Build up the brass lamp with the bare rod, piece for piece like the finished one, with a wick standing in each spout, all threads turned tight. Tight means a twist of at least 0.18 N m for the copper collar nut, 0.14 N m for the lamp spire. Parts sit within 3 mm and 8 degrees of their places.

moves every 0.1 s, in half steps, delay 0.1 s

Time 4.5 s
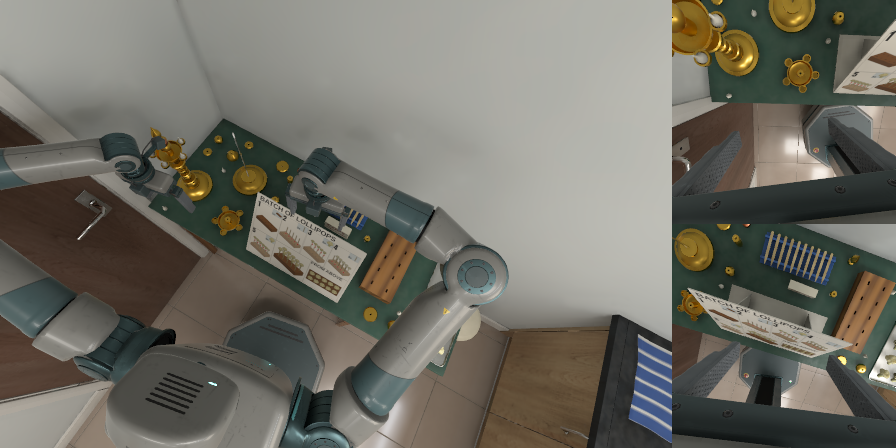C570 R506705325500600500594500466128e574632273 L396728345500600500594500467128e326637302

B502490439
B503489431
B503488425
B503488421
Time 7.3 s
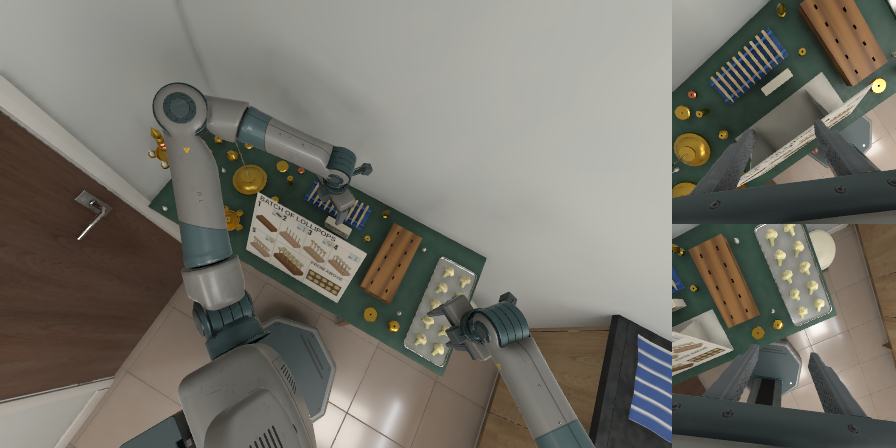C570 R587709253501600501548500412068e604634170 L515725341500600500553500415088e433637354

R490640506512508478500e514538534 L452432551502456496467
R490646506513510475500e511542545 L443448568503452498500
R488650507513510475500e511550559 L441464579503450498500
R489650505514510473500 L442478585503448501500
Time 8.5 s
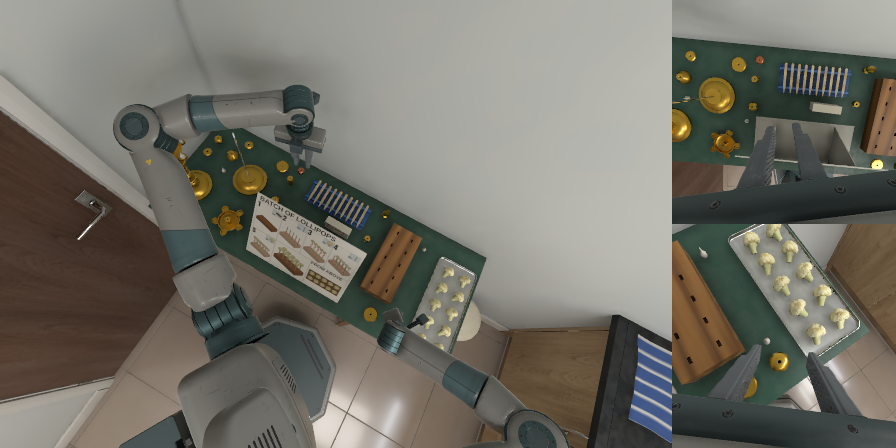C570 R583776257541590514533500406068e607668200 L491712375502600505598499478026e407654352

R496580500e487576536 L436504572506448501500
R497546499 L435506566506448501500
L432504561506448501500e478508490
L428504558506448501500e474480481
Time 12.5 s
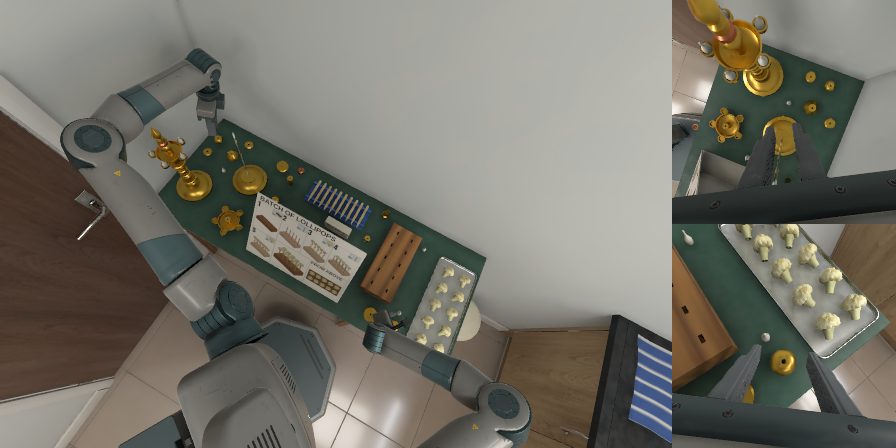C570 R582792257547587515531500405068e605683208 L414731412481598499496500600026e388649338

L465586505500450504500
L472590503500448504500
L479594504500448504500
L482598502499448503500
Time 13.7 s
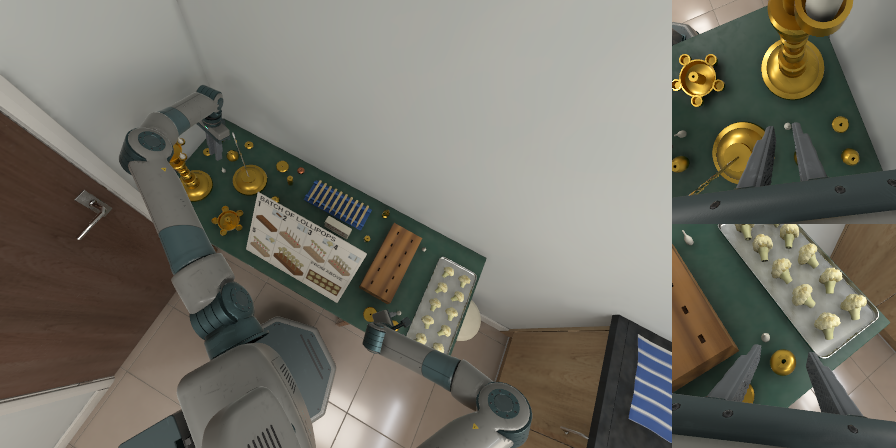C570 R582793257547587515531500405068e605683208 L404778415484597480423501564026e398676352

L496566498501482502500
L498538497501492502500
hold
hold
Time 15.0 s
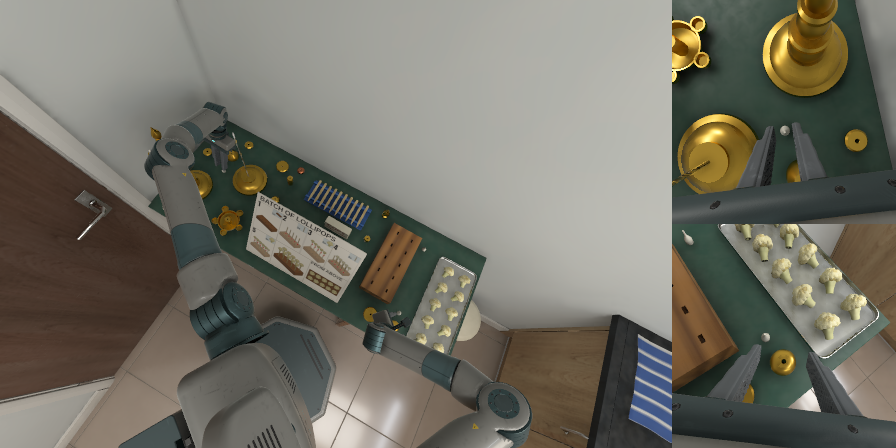C570 R582793257547587515531500405068e605683208 L404798416486597478415500553026e405691356

L499516498
L501510497
hold
hold
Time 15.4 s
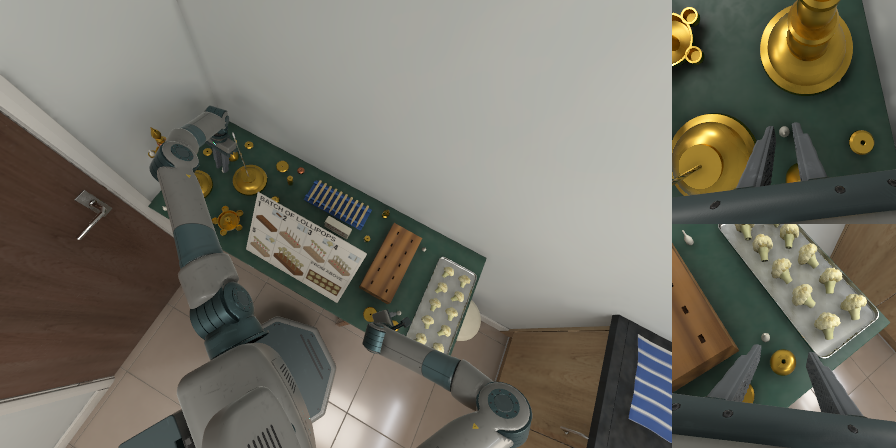C570 R582792257547587515531500405068e605683208 L404802416486597478415500553026e406694357

hold
L498498497500500500475
hold
hold
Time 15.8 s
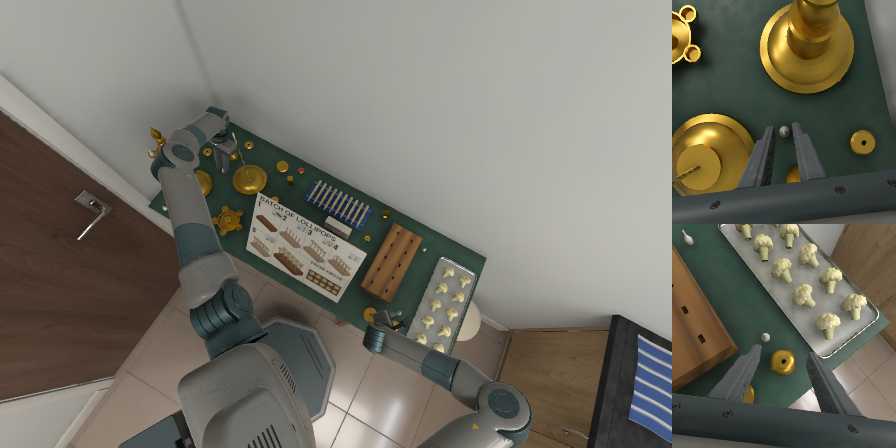C570 R582793257547587515531500405068e605683208 L404803416486597478415500553021e406695357

hold
hold
hold
L501488497
L501478497
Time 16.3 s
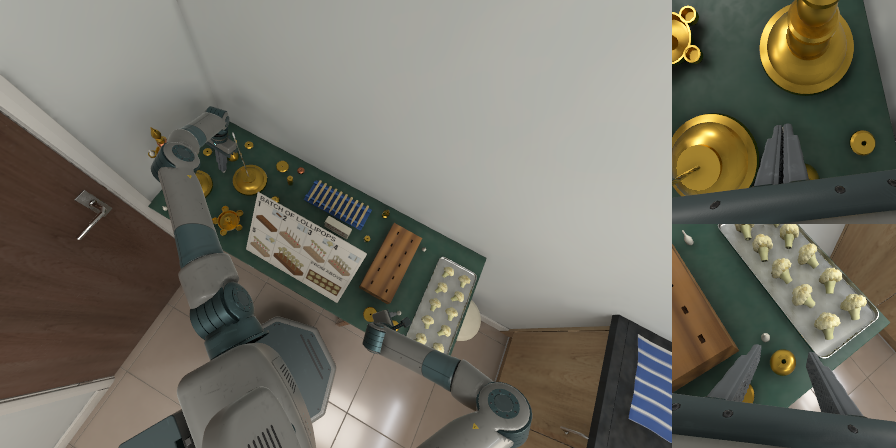C570 R582793257547587515531500405068e605683208 L404803416486597478415500553002e406695357

L501456497
L500436496500502500500
L500410496500508500500
L501390494500514500500
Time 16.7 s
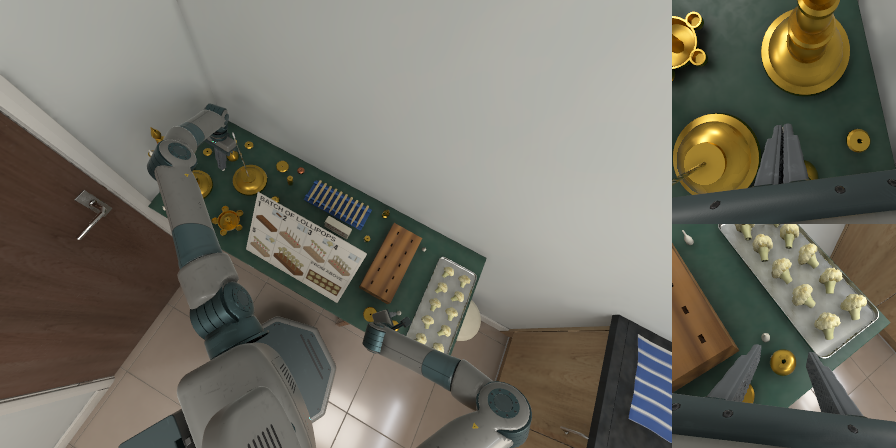C570 R582793257547587515531500405068e605683208 L404798416486597478415500553002e405691356

L503372493499522498500
L506358494499526498500
L506350494499530498500
L506346494500532500500
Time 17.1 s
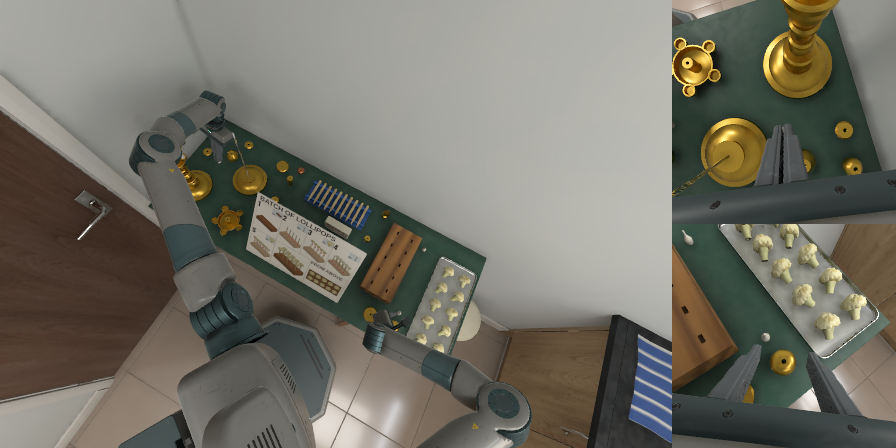C570 R582793257547587515531500405068e605683208 L405780416484597480421500561002e400678353

L508344490500534500500
L510344489500534500500
L515344482500536500500
L520348471500536500500
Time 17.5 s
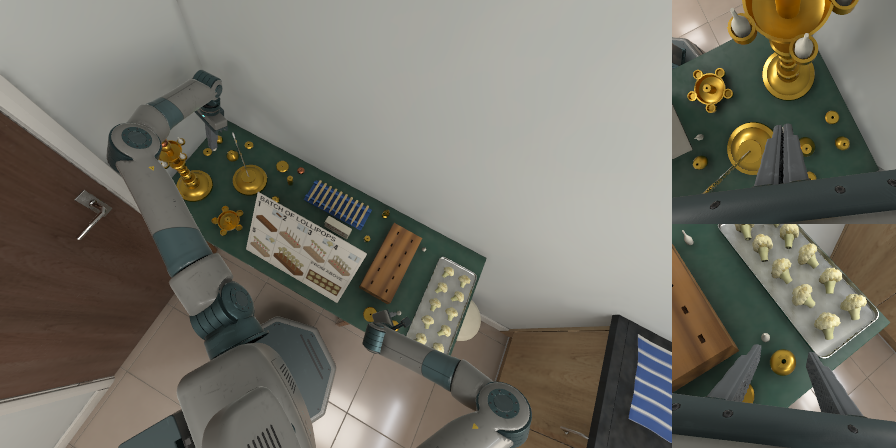C570 R582793257547587515531500405068e605683208 L406757415481597483433500574002e395665348

L533358454500538500500e472434458
L545372435497538499500e472436454
L556398412497538499500
L566426394497538499500
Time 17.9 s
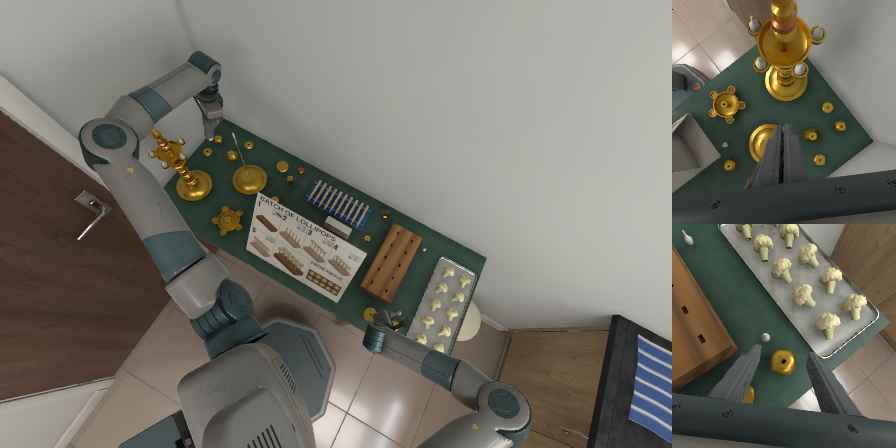C570 R582793257547587515531500405068e605683208 L410734410478597488450499586002e390653341

L579454384497540499500
L590476383499540498500
L607490395499540498500
L621498414499540498500
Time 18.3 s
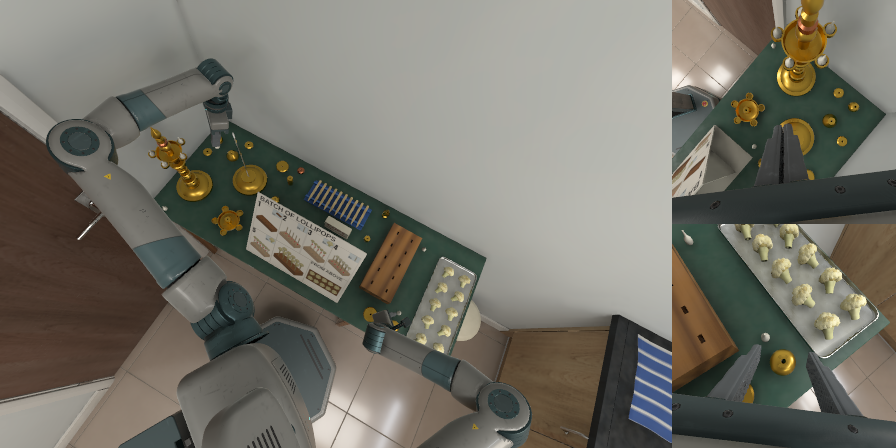C570 R582792257547587515531500405068e605683208 L422725394475597493469499595002e386644333

L636502442497540499500
L646504471497540499500
L651510497497540499500
L643516515499538498500e580604596
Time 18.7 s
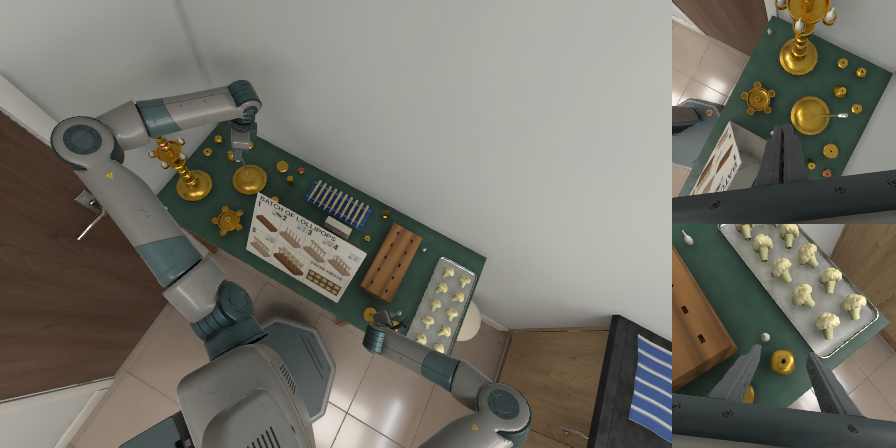C570 R582792257547587515531500405068e605683208 L442724384474596498491499600002e390645337

L616526518499532498500
L587534515501526497500
L563538511502520499500
L550540509502518499500
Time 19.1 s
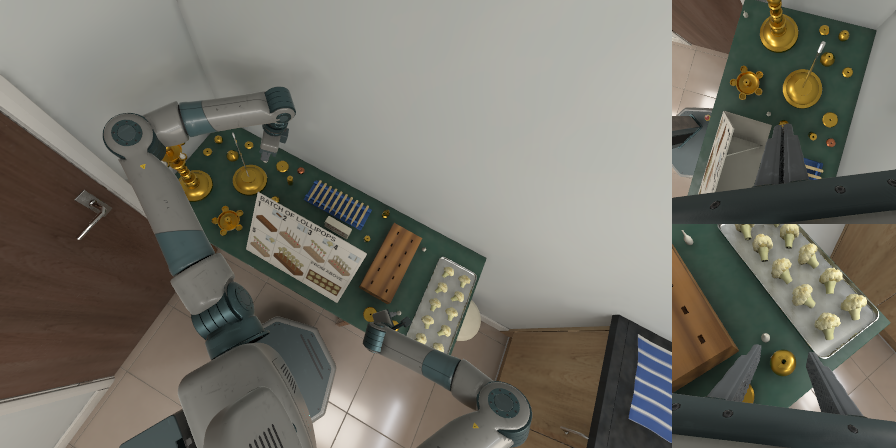C570 R582793258547587515531500405068e605683208 L462728386474596502510501600002e401660351

L546550507502518499500e540530527
L547576508502524499500e548488520
L549602507502528499500e557456517
L543626504501534497500e555472518
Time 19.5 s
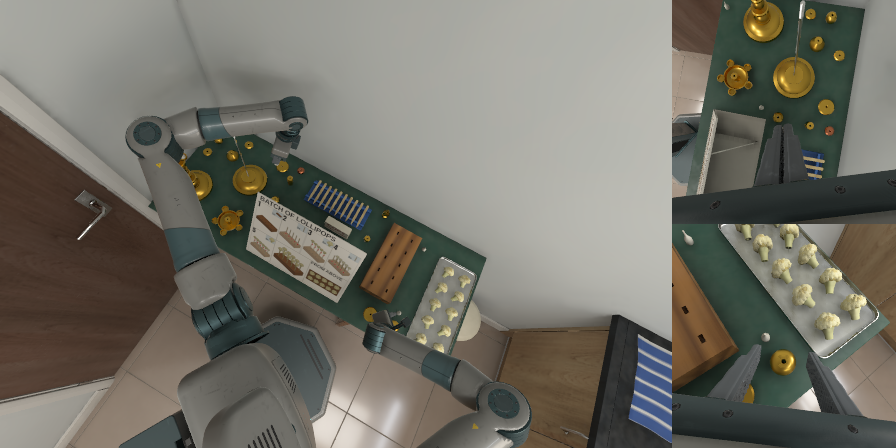C570 R582792257548587515531500405068e605683208 L469736388474596505520500598002e407666355

L536640501501536497500e553502521
L525648499500536496500
L517650497501536497500
L514650496501534497500
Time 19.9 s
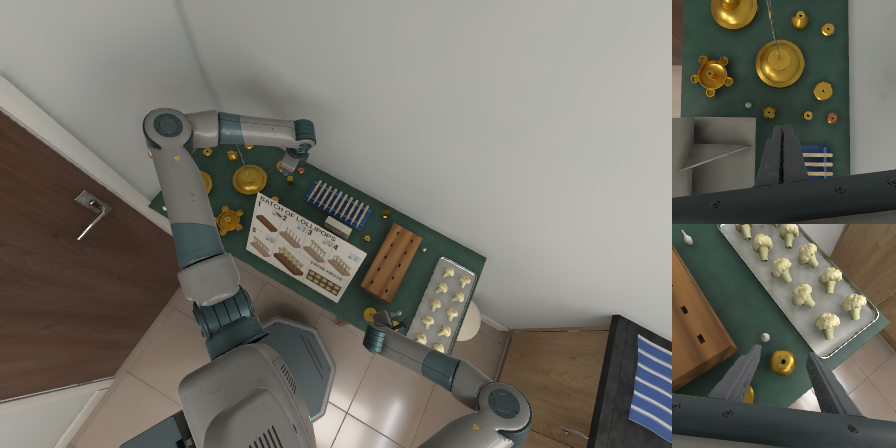C570 R582793257547587515531500405068e605683208 L476756389475596510537500593002e416663358

L511648495501532497500
L510642494501530497500e580510523
L509630495501526497500e582514522
L507604496501520497500e570516518
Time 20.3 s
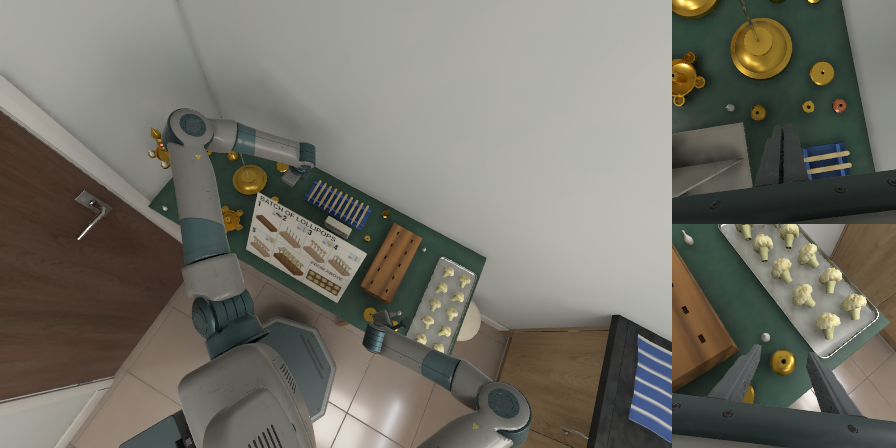C570 R582792257547587515531500405068e605683208 L478780389477596514552500585002e425667362

L504574495
L502542496
L500518496499504498500
hold
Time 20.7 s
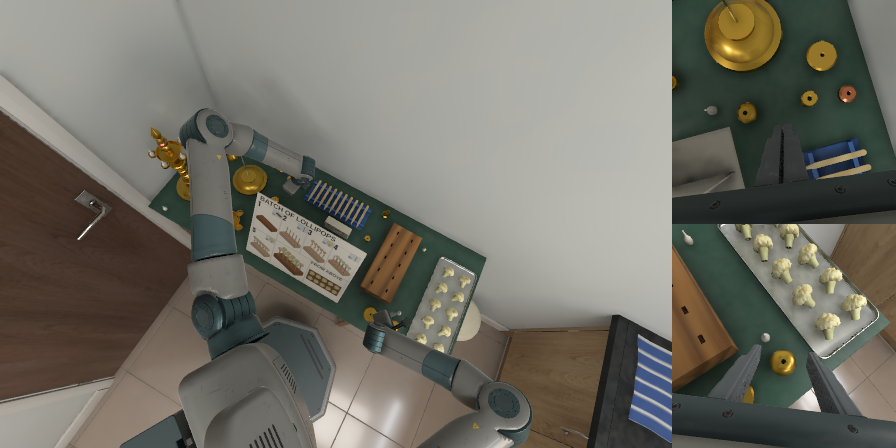C570 R582793257547587515531500405068e605683208 L479794389479596516559500580002e434669364

hold
hold
L499500498
L499508498
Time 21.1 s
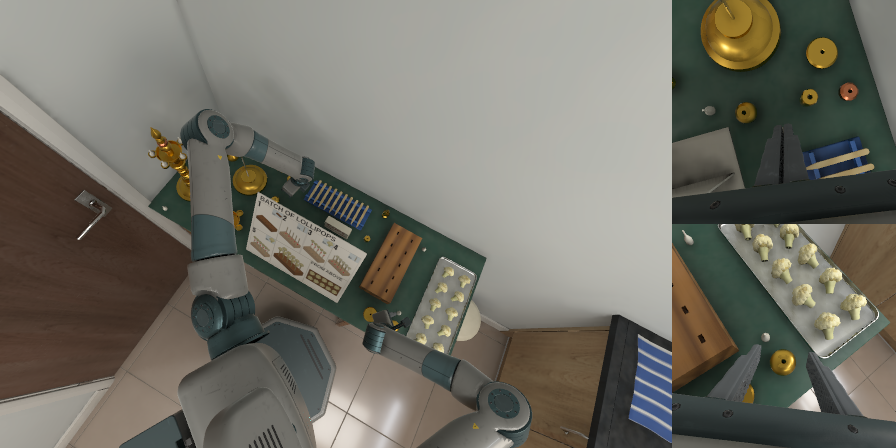C570 R582792257547587515531500405068e605683208 L479795389479597516560500580002e434669364

L499518498
L498528497
L499532498
L499530498
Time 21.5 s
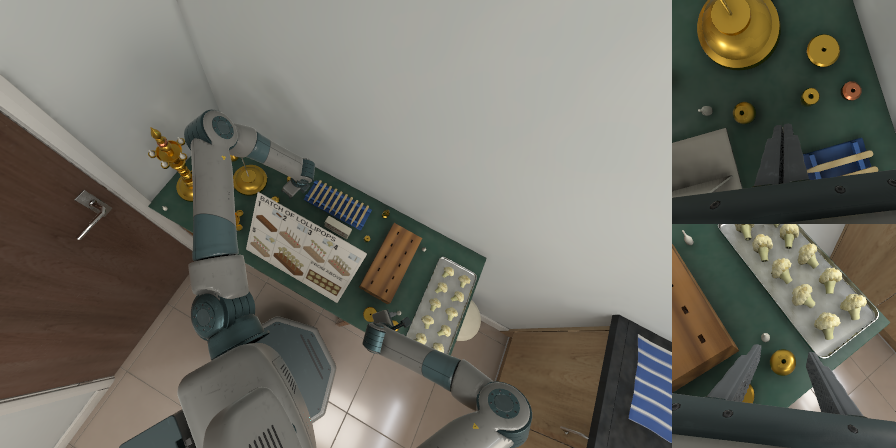C570 R582792257547587515531500405068e605683208 L479798389479597515560500580002e436670365

L501522497
L498514497
L498506497502500499518
hold
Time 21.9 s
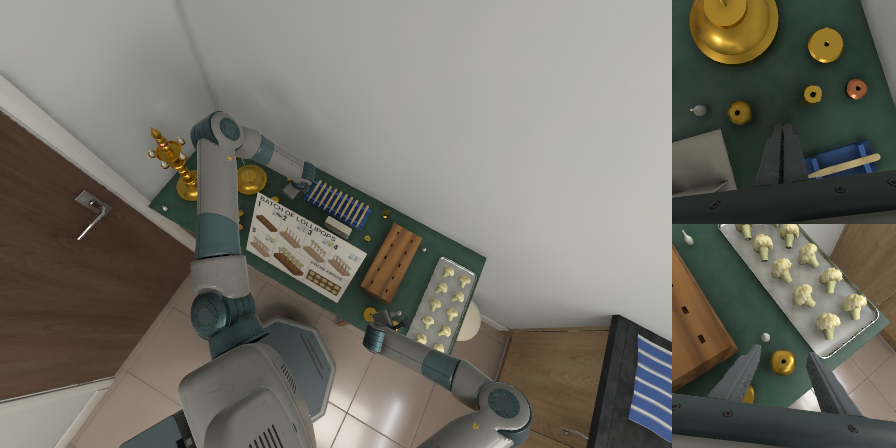C570 R582793257547587515531500405068e605683208 L479802389479597516560500580002e439672366

hold
hold
L499498498
hold
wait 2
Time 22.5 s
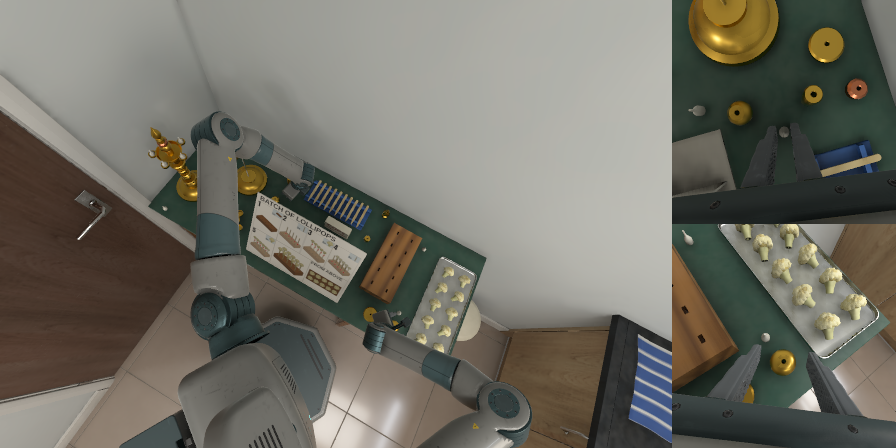C570 R582793257547587515531500405068e605683208 L479803389479597516560499580020e439672366

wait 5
L499484498
L499468498500500500540
L497440499500504500540
L496416500501506502540
L494390501502510503518
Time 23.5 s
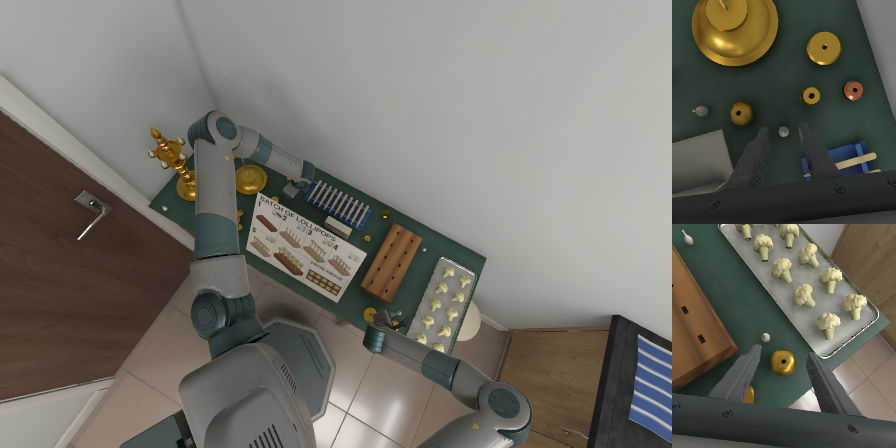C570 R582793257547587515531500405068e605683208 L479799389480597516561499580059e436671365

L492372502502512503500
L492364502502514503500e420484477
L489360502503514505500e424488476
L489360502503514505500e440474476
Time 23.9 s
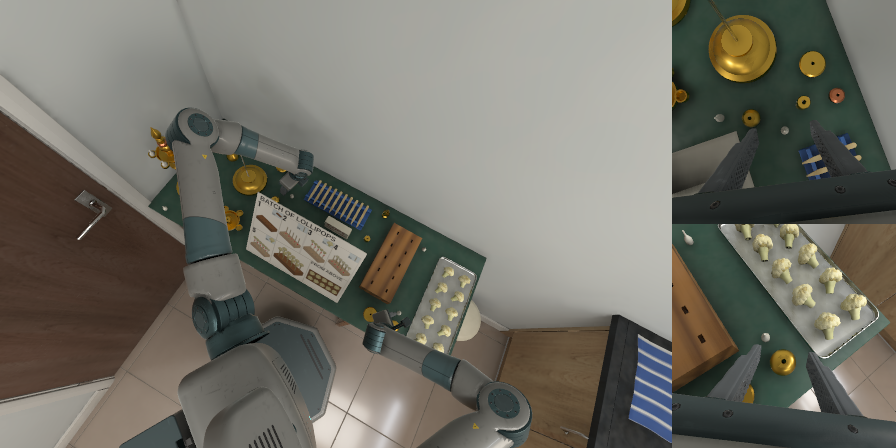C570 R582793257547587515531500405068e605683208 L478782390480596518565499576077e424666362

L489358505504516507500e459450476
L486354508504516507500e472428473
L484348517504518507500e477420470
L479346527504518507500e476416465
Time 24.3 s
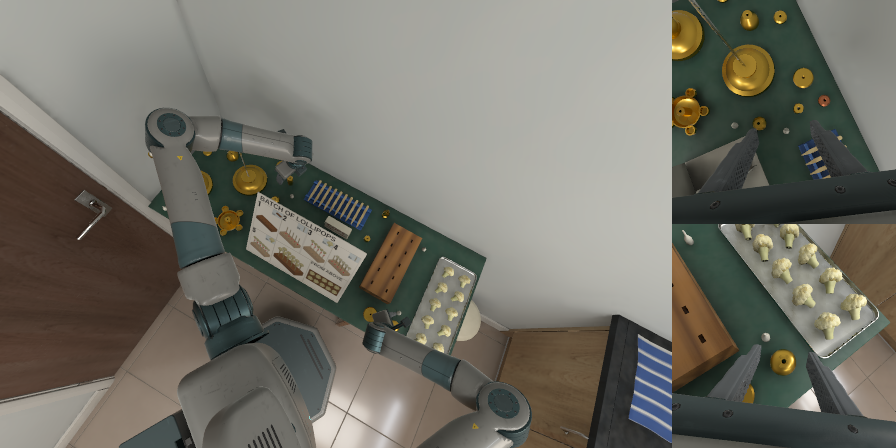C570 R582792257547587515531500405068e605683208 L477760391480595522572499570077e415661358

L474350542505520504500e475424464
L465362561505520504500
R499498498 L458382585505520504500
L450408606506520506500
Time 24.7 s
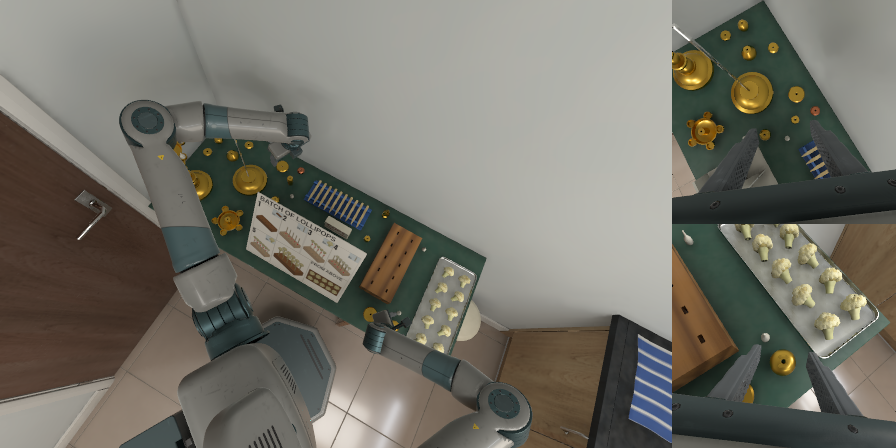C570 R582792257547587515531500405068e605683208 L474737397480594526579499562077e410649352

L444438623506520506500
L434462630508520505500
L422478628508520505500
L403486614508522505500
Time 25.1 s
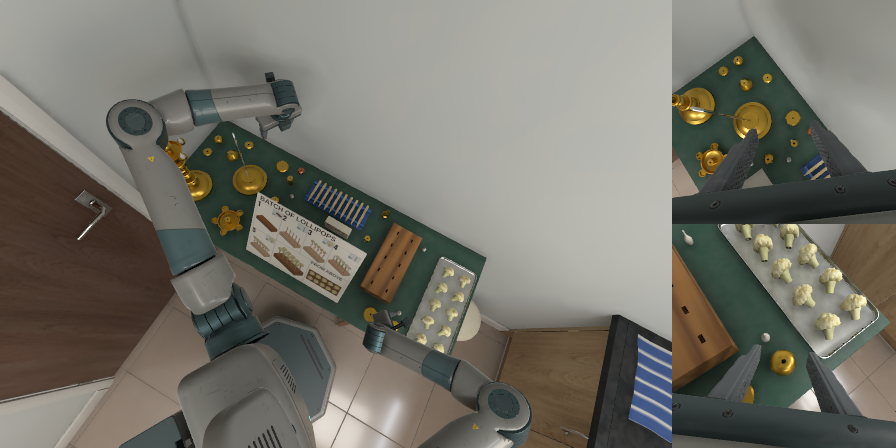C570 R582793257547587515531500405068e605683208 L466726415481593530585500553077e407647350

L386490594508522505500e462512484
L370492568509522504500e448496469
L358492540509520504500e437478452
L353502520509520504500e432474443
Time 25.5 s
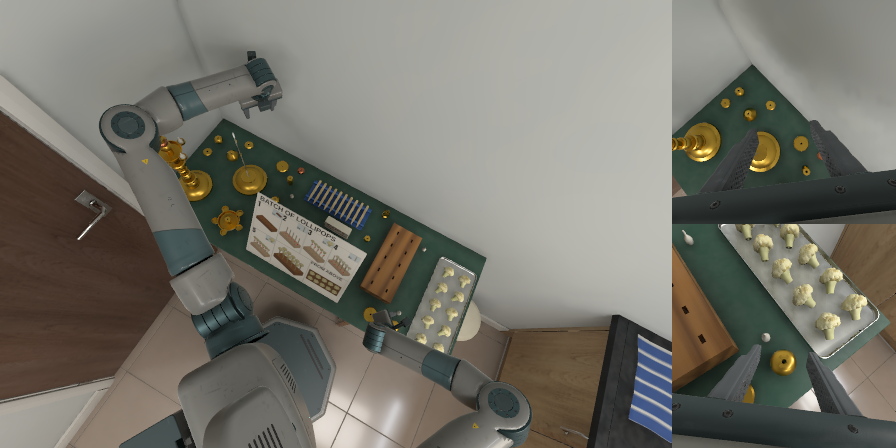C570 R582793258547587515531500405068e605683208 L450724432484592535591500543077e401649347

L351520505507520503500e431478441
L360548502507520503500
L378578500507520503500
L402604501507520503500
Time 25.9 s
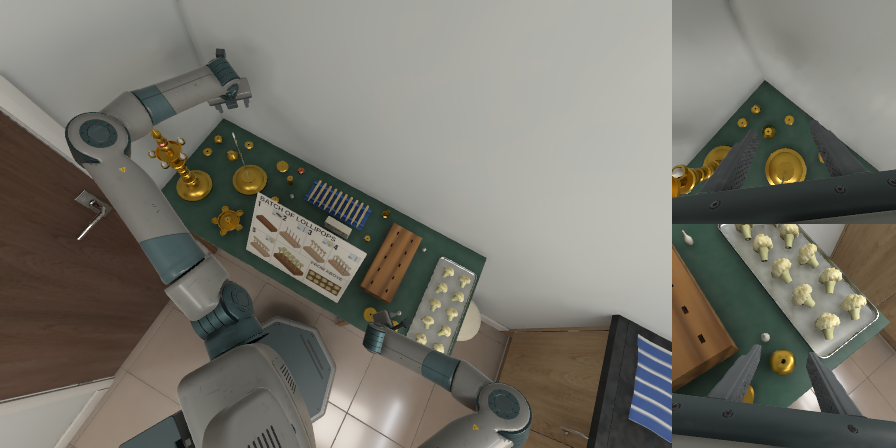C570 R582792257547587516531500405068e605683208 L428727435487590541595499532077e390645338

L428624502507520503500
L452634502506518501500
L471638502506518501500
L483634503506516501500
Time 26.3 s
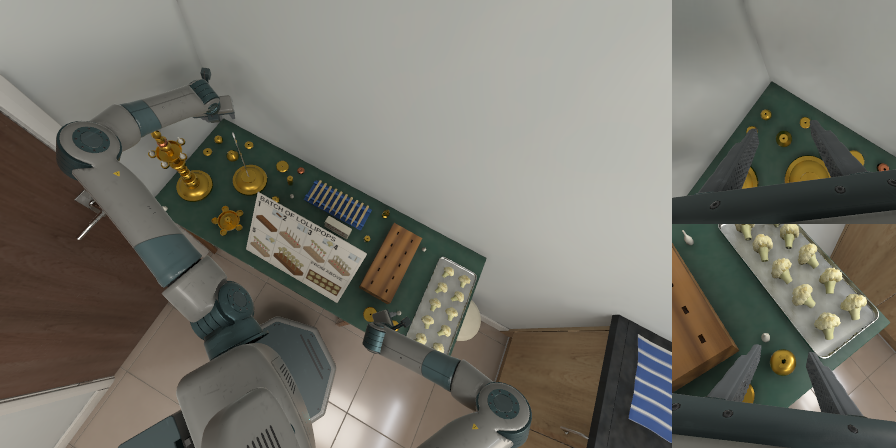C570 R582792257547587515531500405068e605683208 L414745435491589545598500522077e385649336

L489628505506514501500
L492624502506514501500
L492622502506514501500
L494618501504512500500
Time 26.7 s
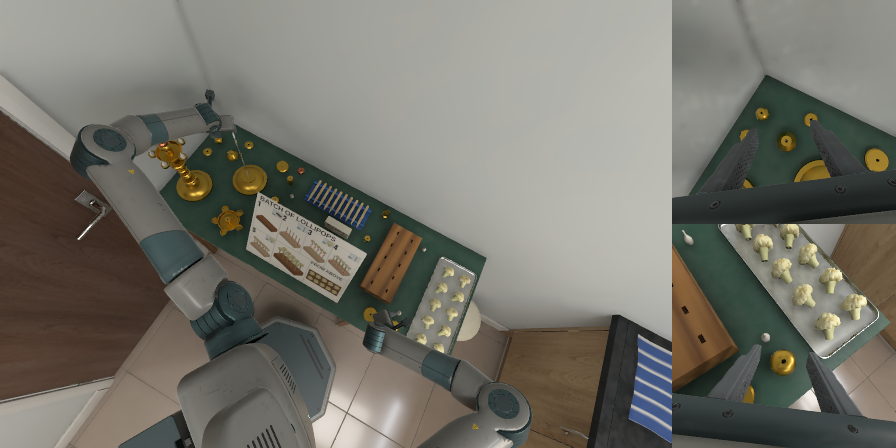C570 R582793257547587515531500405068e605683208 L412766437494588548599500513077e387658340

L494614501503512501500
L497602499
L497580499503506501500
L499554498
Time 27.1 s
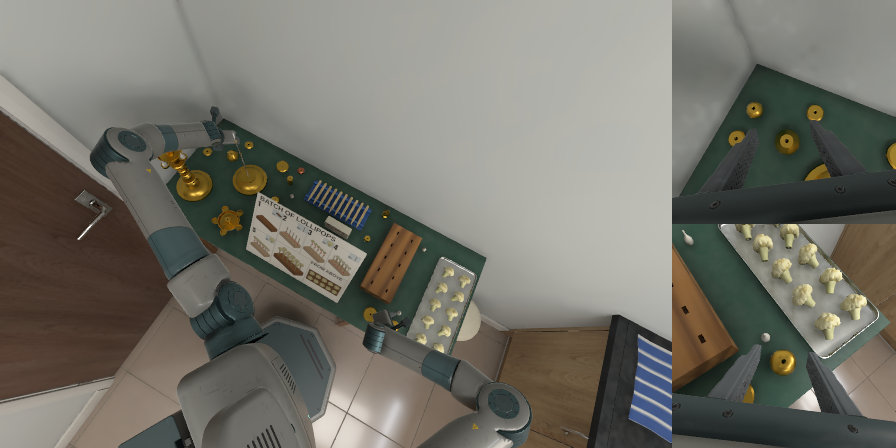C570 R582792257547587515531500405068e605683208 L411784437497587549600500507077e390667346

hold
L500512496
hold
hold
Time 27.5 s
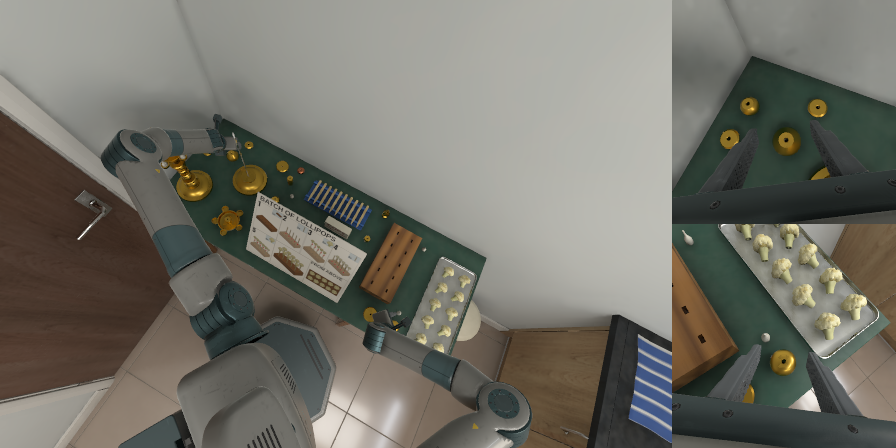C570 R582792257547587515531500405068e605683208 L411791438498586550600500506077e392671348

hold
L499508498
L499522498
L499548498
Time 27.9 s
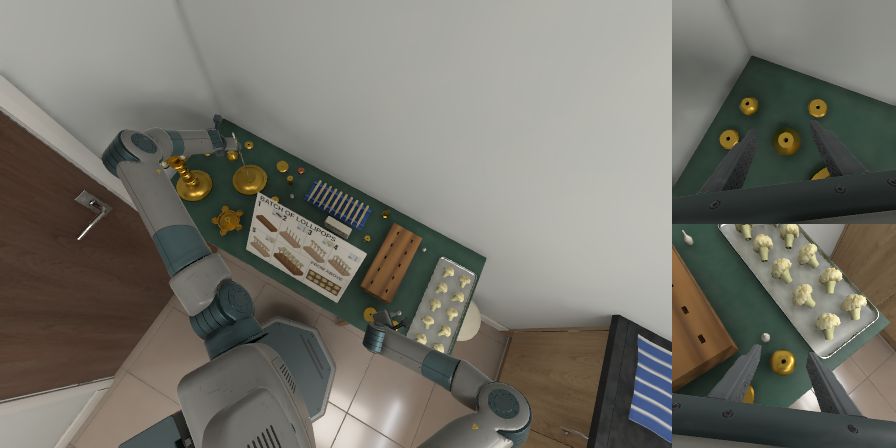C570 R582792257547587515531500405068e605683208 L411792438498586550600500506077e392672348

L501568497
L501570497
L501558497
L498538497
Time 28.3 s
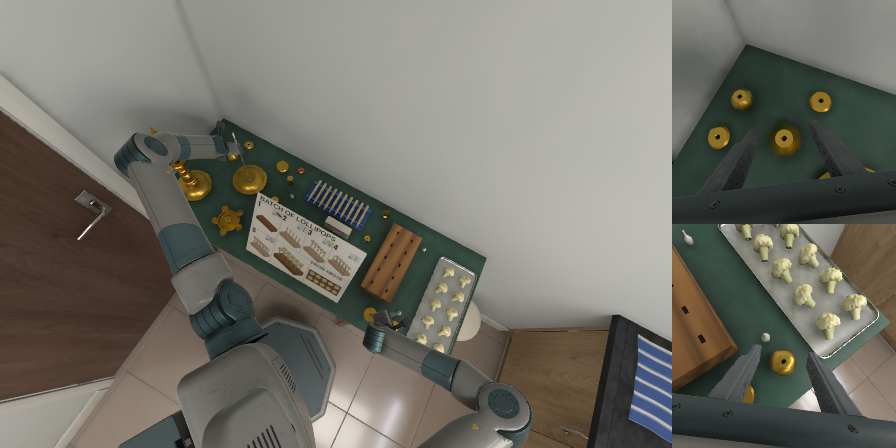C570 R582793257547587515531500405068e605683208 L411802438498587550600499506077e395678351

L500522496
hold
hold
hold
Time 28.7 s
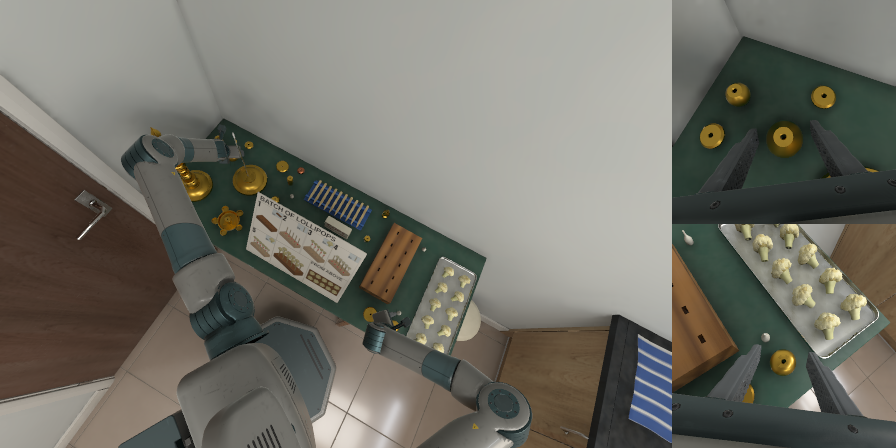C570 R582792257547587515531500405068e605683208 L411806438498586550600499506077e397681352

L498498497500500500460
L498498497500500500460
L500498496500500500460
L501498497500500500490
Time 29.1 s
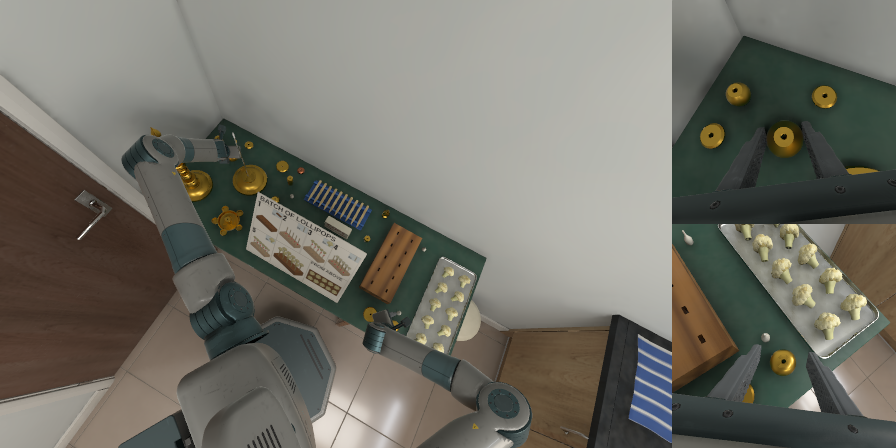C570 R582793257547587515531500405068e605683208 L411806438497587550600500506053e397682352

L500498496500500500490
L500496496500500500490
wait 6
L501496494
hold
hold
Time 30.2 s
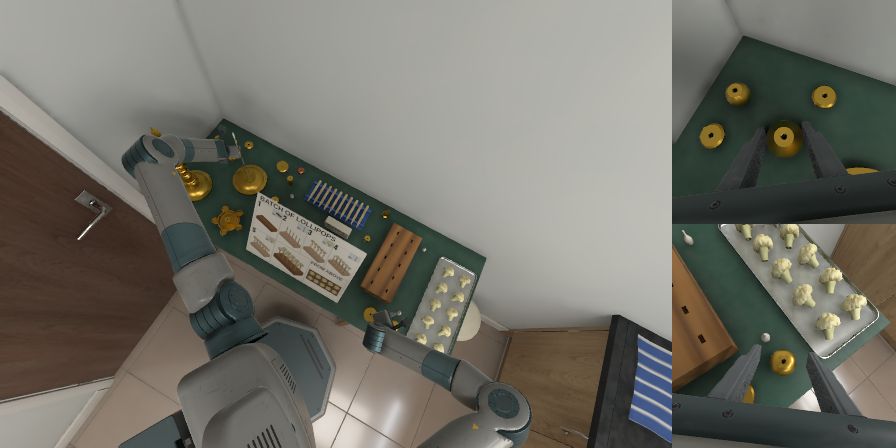C570 R582793257547587515531500405068e605683208 L411806438497587550600500506053e397682352

hold
L500488496
L500478496
L500458496
L500438496
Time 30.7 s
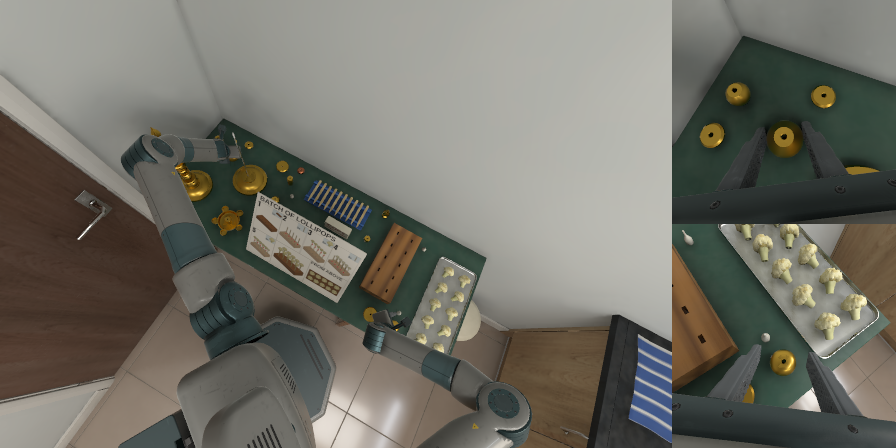C570 R582793257547587515531500405068e605683208 L411806438497587550600500506053e397681352

L501414494
L500398496
L500386493
L500378493e470432467
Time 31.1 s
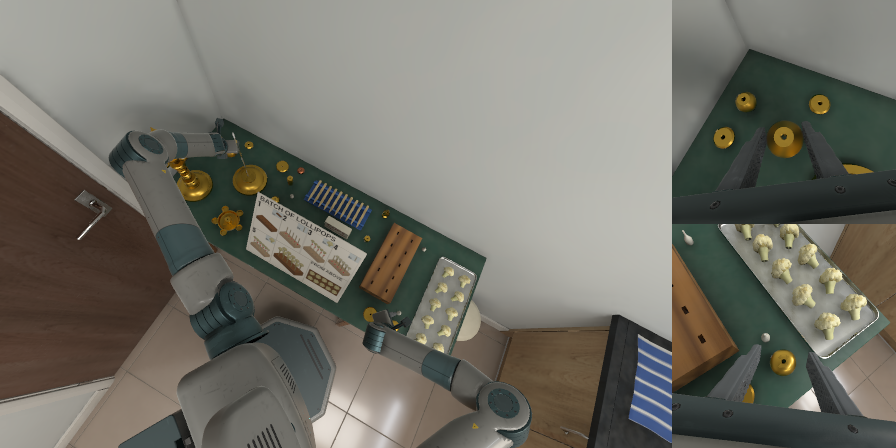C570 R582792257547587515531500405068e605683208 L411795438497587550600500506053e393673349

L503372493e470432462
L505370492e471434461
L504368491e473436460
L502368492
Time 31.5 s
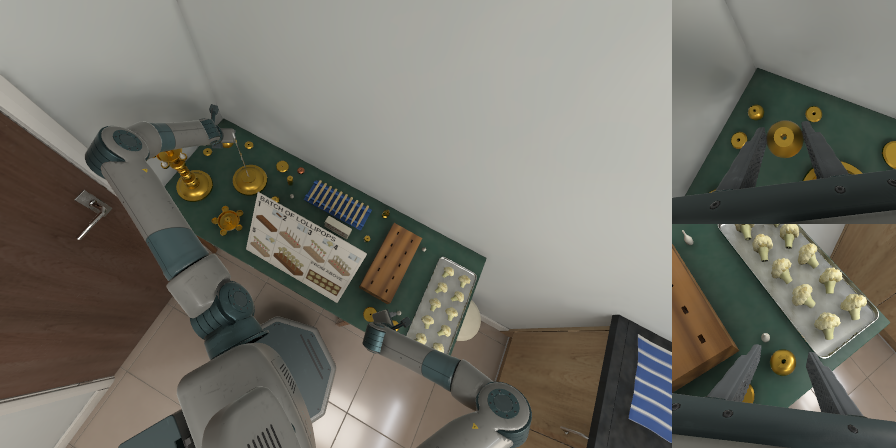C570 R582793257547587515531500405068e605683208 L411776437497587550600500506053e389662343

L502364492
L505360490
L508354486500498500500
L512352481500496500500
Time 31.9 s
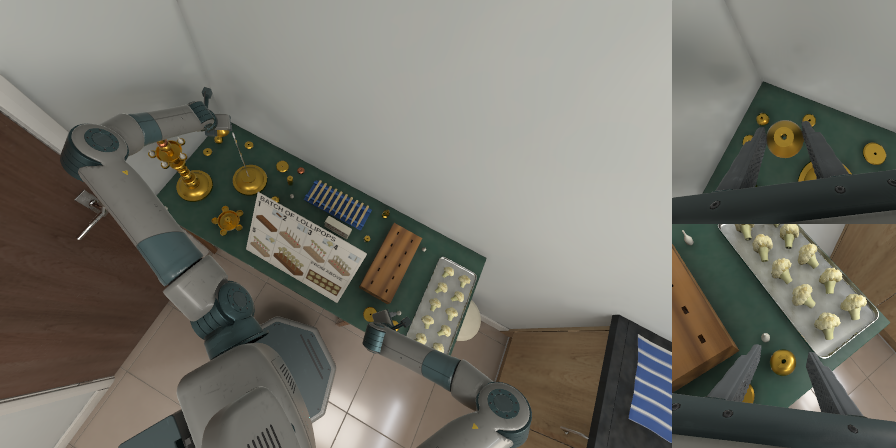C570 R582793257547587515531500405068e605683208 L412756436497587550600500506053e385651336

L519354470500494500500
L528360457500494500500
L545380435500494500500
L558400415500494500500
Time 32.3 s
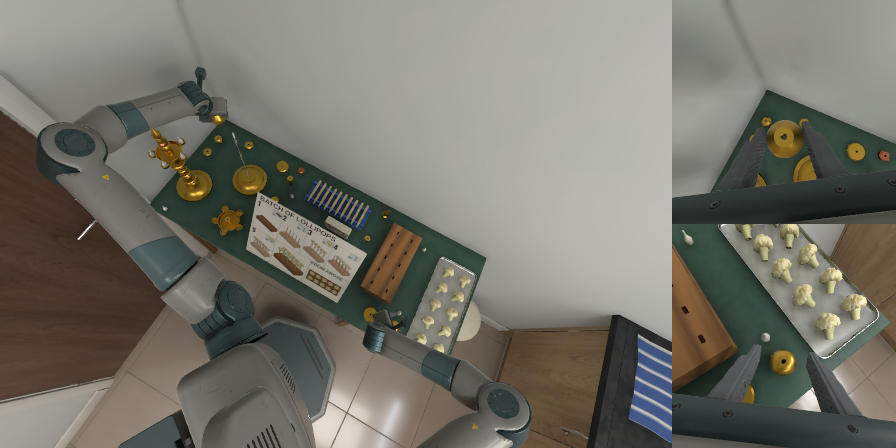C570 R582793257547587515531500405068e605683208 L414734433496587550600500509053e383641328

L570418400500494500500
L574426396502494499500
L572426399
L562430410499496498500
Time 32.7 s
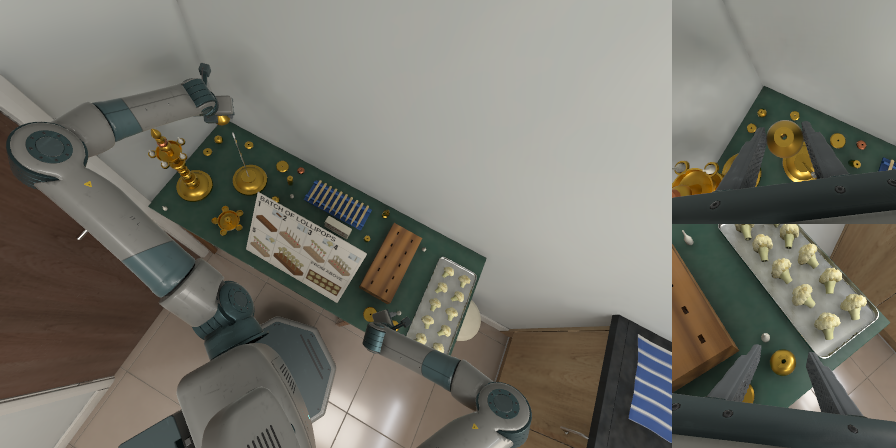C570 R582793257547587515531500405068e605683208 L424720420494586550599500512053e383629320

L543454436
L524484462
L510504482
hold
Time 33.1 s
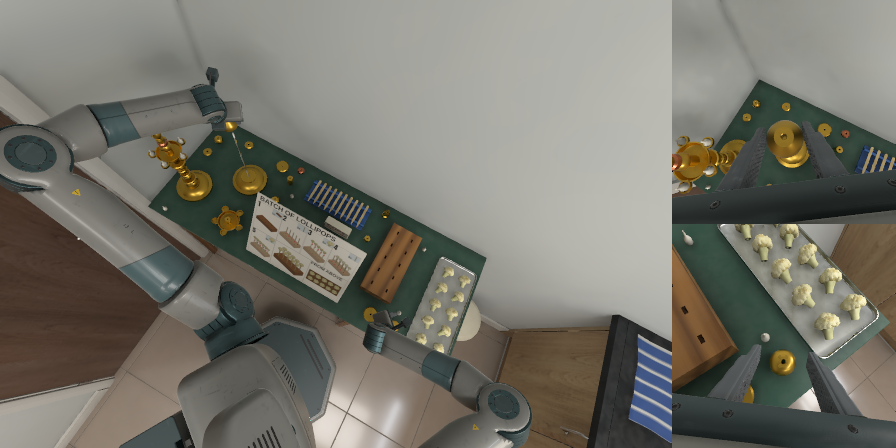C570 R582792257547587515531500405068e605683208 L432712408493587550599500514053e384623315

hold
hold
hold
hold
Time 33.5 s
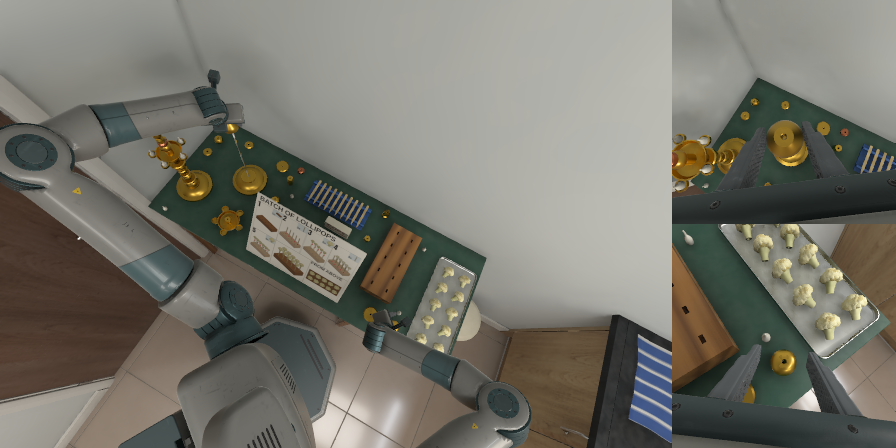C570 R582793258547587515531500405068e605683208 L433713408494587549599500514053e384623315

L499504498
L498516501
L498532501
L497544499
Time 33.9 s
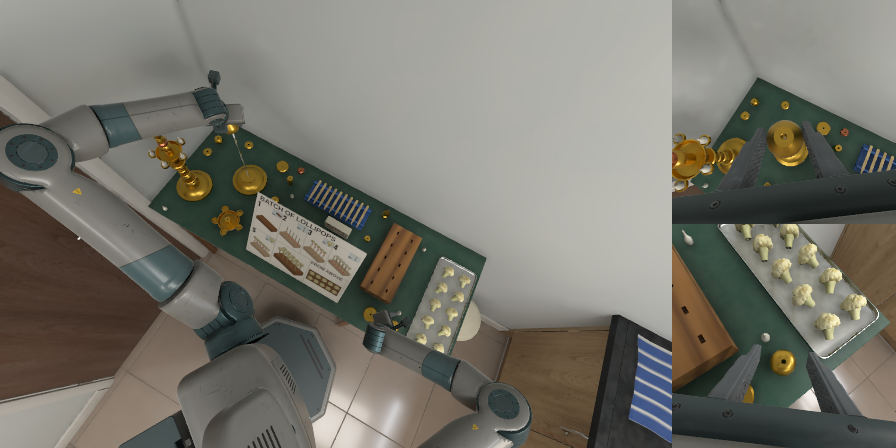C570 R582792257547587515531500405068e605683208 L433714408494587549599500514053e384623315

L499550498
L498550497
L500554496
L500564496
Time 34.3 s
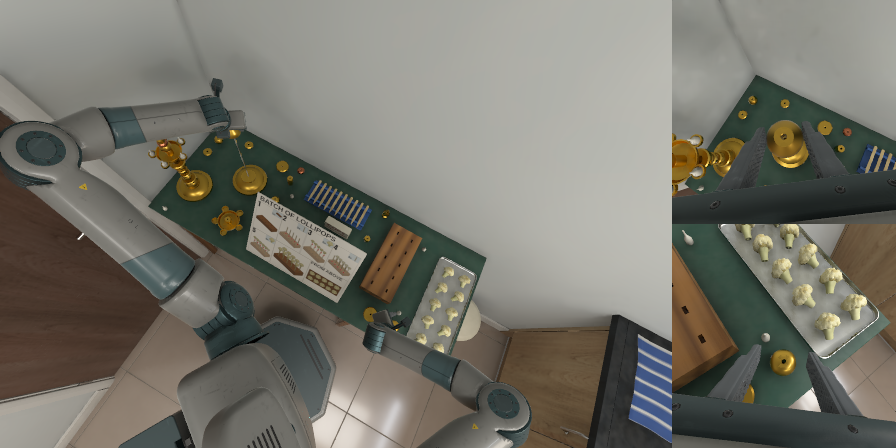C570 R582793257547587515531500405068e605683208 L433721409493587549599500514053e385626318

L500586496
L498610497
L500630496
L501638497
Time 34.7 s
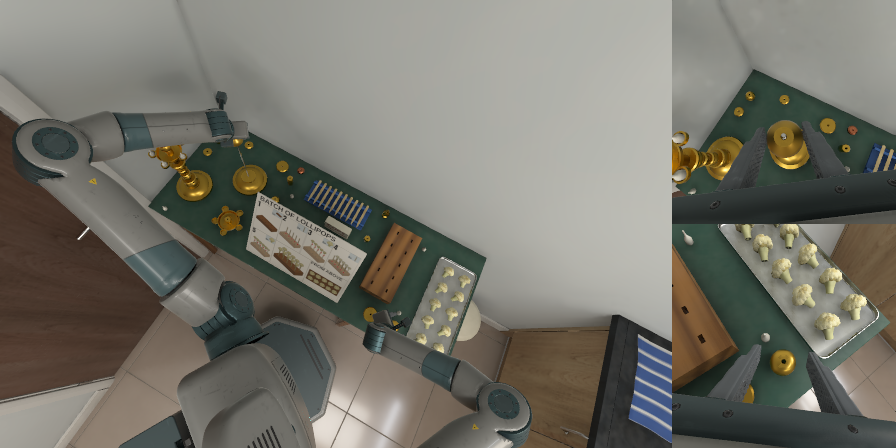C570 R582792257547587515531500405068e605683208 L433734409493587549599500514053e385631324

L500642496
L501644494
L500644496
L500644496
